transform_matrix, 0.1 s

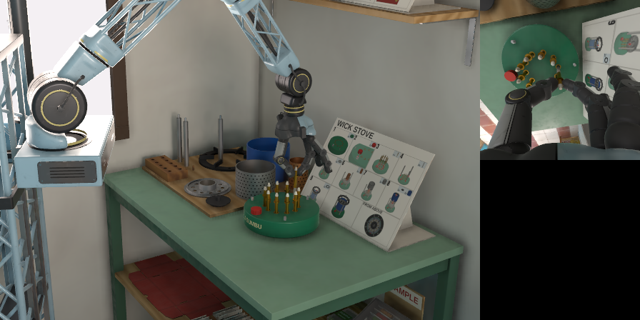R 707 229 965, 6 2 -100, 96 28 6, 5, tips 0 -15 175, 30 95 176, 0 13 177, -30 95 176. Base. Camera 386 -1726 1717, 7 94 -34, 100 -8 1
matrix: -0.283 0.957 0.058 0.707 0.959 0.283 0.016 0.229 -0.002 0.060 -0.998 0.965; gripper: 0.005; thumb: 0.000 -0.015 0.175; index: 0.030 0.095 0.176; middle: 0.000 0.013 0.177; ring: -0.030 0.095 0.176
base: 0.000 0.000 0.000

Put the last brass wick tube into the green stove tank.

matrix: -0.283 0.957 0.058 0.708 0.959 0.283 0.015 0.229 -0.002 0.060 -0.998 0.959; gripper: 0.000; thumb: 0.000 -0.008 0.173; index: 0.030 0.094 0.176; middle: 0.000 0.003 0.173
